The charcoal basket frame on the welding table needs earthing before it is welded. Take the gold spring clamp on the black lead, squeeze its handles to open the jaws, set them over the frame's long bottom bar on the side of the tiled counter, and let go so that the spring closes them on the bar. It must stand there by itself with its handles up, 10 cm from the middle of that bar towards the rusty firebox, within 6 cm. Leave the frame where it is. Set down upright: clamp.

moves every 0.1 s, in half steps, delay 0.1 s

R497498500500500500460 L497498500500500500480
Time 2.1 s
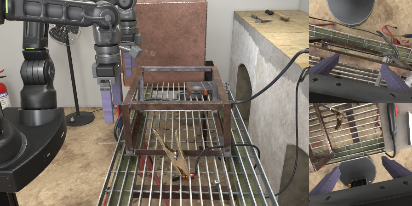C524 R466596453500600500494500400110e385520428 L472596547500600500507500600110e389518557

R514504506498500490460 L501498496500510500500
R541510515498500476460 L508496491501524499500
R557516522498500467500 L513496490503534497500
R561518523500500463460 L514496489503536497500
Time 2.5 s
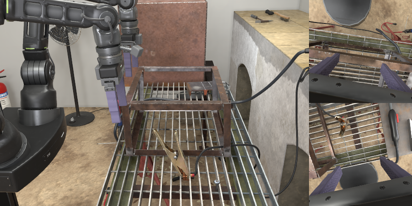C524 R472597455511599499493500400097e385520428 L474596546501600501519499598104e390518556

R564520521498502462460 L514496486501536499500
R565522519498502462467 L514496486500536497500
R569528521498500462500 L515498487501536496500
R572536521497500463500 L515498487503536497500
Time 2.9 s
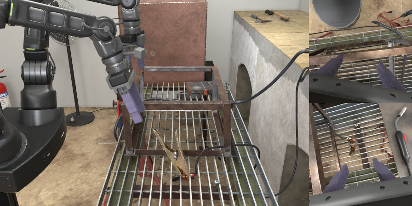C524 R489604460540592497492500400056e386520429 L478595543503600502548497588090e392518554

R571548519498500467500 L517500486501536499500
R569560515498500473500 L517500486500536497500
R550550509500500483500 L517500486501536496500
R518522504 L517502486503536497500
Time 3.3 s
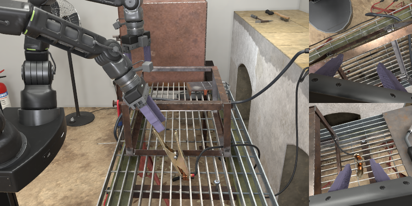C524 R502614463555583495492499400050e393521434 L481596540505600502568496573090e395518552

R501502499501500496500 L517502483501536499500
L520504483501536499500
L522506483501536496500
L522508483501536496500
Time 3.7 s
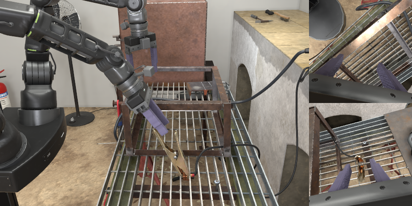C524 R504616463557582496492500400050e395521436 L486597536506600502586494551090e398519549

L524510481501536499500
L525512480501536499500e522508474
L527514479501534496500
L529516476501534496500
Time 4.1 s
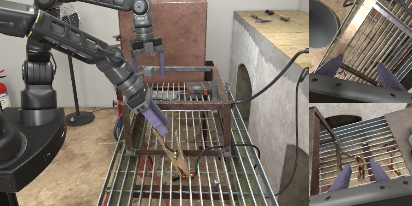C524 R504616463557582496492500400050e395521436 L493600531509600501597491523090e404521544

L532522476501536499500
L535528476503536497500
L536536471501536496500
L536542469500536497500
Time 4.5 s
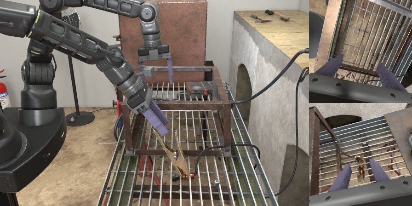C524 R504616463557582496492500400050e395521436 L501606525510600500599490495090e411524539

L538554467500534497500
L538568461501532496500
L532582462501526496500
L524590464500518497500e539534469
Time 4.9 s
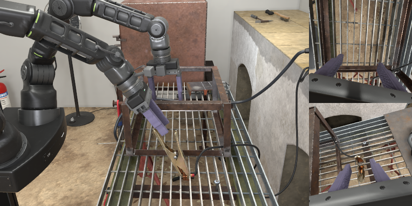C524 R504616463557582496492500400050e395521436 L508619518511599499596489473090e419529535

L514568474
L504530490499502499500
hold
hold
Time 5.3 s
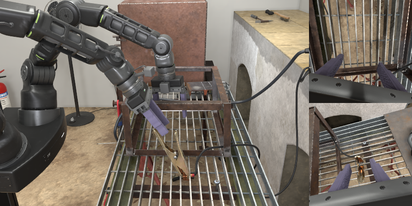C524 R504616463557582496492500400050e395521436 L511631514511599498594489467090e425534531

hold
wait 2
L497496500
hold
L497498500
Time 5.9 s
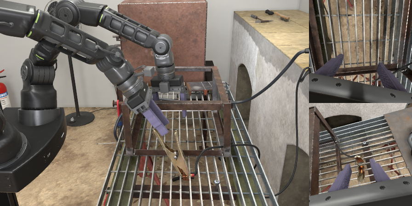C524 R504616463557582496492500400050e395521436 L511630514511599497594488468090e425534531

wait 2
R521518501500500500488
R545538502500500500484
R545544502
R533536501500500500480
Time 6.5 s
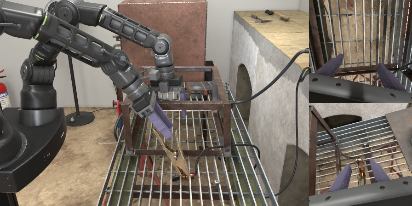C524 R509620463557582496492500400050e401523439 L511630514511599497594488468090e425534531

R525530500
R521526501500500497500
R510516498
hold
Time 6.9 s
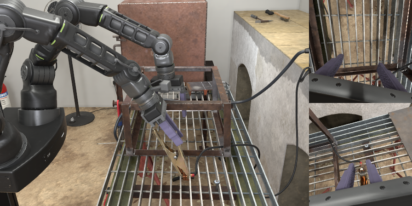C524 R515628463557582495492500400030e409526443 L511630514511599497594488468090e424534531

hold
R499498501500500500470
hold
hold
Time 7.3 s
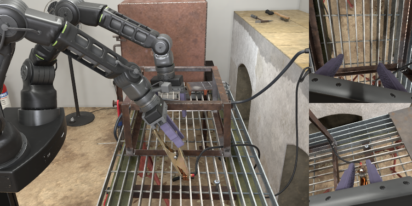C524 R516628463557582495492500400030e409526443 L511630514511599497594488468090e424534531

hold
hold
hold
hold
hold
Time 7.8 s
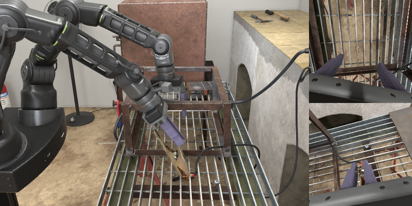C524 R516628463557582496492500400017e409526443 L511630514511599497594488468090e424534531

R500498486514500503500
R501498470527498507500
R504500462534498508500
R507500462535498507500
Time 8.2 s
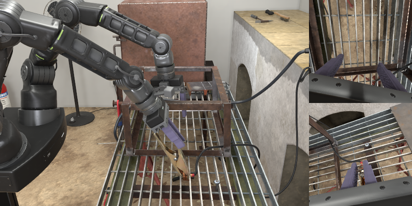C524 R516629458553584510493516402017e409528432 L511630514511599497594488468090e424534531

R508502463535498504500
R510504465534498503500
R507506465534500500500
R504508465534500497500
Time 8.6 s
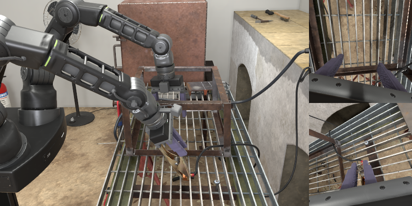C524 R517630451550580532493541409017e409535414 L511630514511599497594488468090e425534531

R502512463535502495500
R501516462534502497500
R501520465534502497500
R501520467532502495500
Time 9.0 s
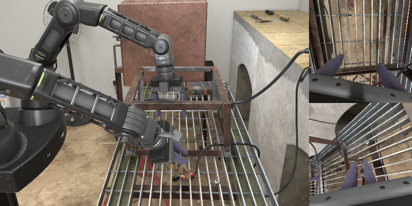C524 R517633444552567553494564424017e407547398 L511630514511599497594488468090e425534531

R500522472531500497500
R500522475533500498500
R498522479531502497500
R498514484531502497500
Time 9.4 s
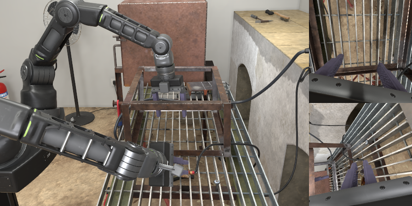C524 R517636439553554566495579439017e406559388 L511630514511599497594488468090e425534531

R497476494523500497500
R494438503513500498500
R483430523513502498500
R476444541518502498500
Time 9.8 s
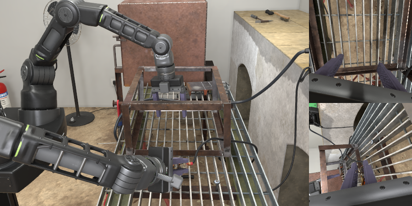C524 R515629439555542572496588452017e402563384 L511630514511599497594488468090e424534531

R479470558520502497500
R488494569516502498500
R494508575510500498500
R498514576507498499500
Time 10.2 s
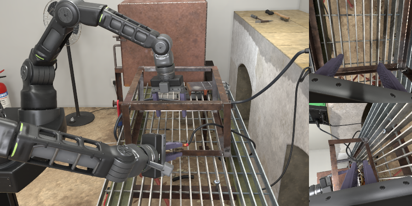C524 R513626453556534575496592461017e401566382 L511630514511599497594489468090e424534531

R499516578507500499500
R501514576506500500500
R502514575506498500500
R502514575
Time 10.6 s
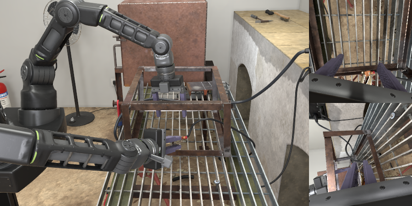C524 R514630467556532576496593464017e405572382 L511630514511599497594488468090e424534531

R502510575
R501506574503500500500
R501506571
R501504565
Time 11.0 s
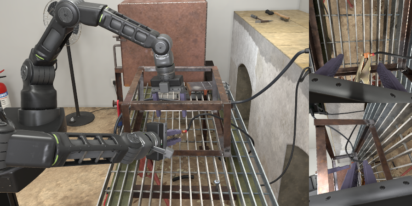C524 R515633485556531576496594465017e414580385 L511630514511599497594488468090e424534531

R501502559
R501500554
R499498533
hold
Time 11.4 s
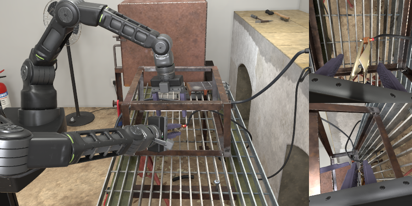C524 R516634496556531577496593465017e420584388 L511630514511599497594488468090e424534531

hold
hold
R499498501
hold
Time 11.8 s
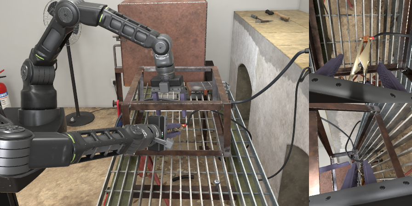C524 R516634496556531577496594465017e420584388 L511630514511599497594488468090e424534531

hold
L500526492500500500493
L503554483499498501490
L503560483496498501500
L503552489497498500485
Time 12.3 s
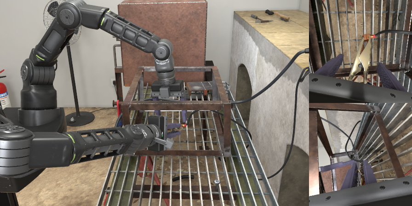C524 R516634496556531577496594465017e420584388 L511636512511599497594489468090e427536529

L501546493
L503538497
L501522499
hold
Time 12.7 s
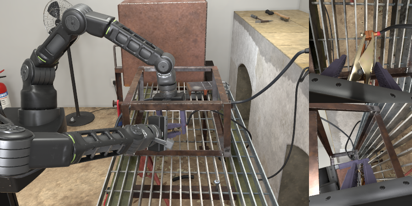C524 R516634496556531577496594465017e420584388 L512647510510599496595489469075e431541527

hold
L496498501499500501460
L499498501499500501460
L499498501500500500460
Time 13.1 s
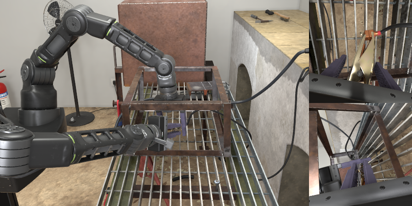C524 R516634496556531577496594465017e420584388 L512648510510599496595489469075e432541528

hold
L499498501500500500460
L499498501500500500460
L499500501499500499460
